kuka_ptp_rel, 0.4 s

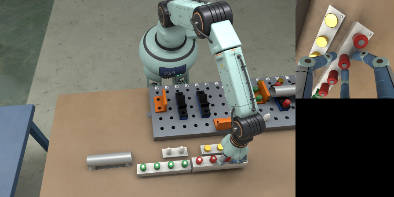R joints -12 48 70 -2 55 13, 598 124 73, 1 0 -100, 100 -1 1, 38, tips 0 -27 147, 23 13 147, -23 14 146. Torso joints 282. Base. Camera 921 -195 961, -59 4 -81, 10 99 -3

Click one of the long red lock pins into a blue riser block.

PTP_REL {A1 0.10, A2 -0.36, A3 0.79, A4 0.10, A5 -0.83, A6 -0.57}
GRIP(22.4)
SET_thumb({thumb_x 0.0, thumb_y 8.1, thumb_z 0.0})
SET_index({index_x -6.5, index_y -4.4, index_z 0.1})
SET_middle({middle_x 8.1, middle_y -5.1, middle_z 0.0})
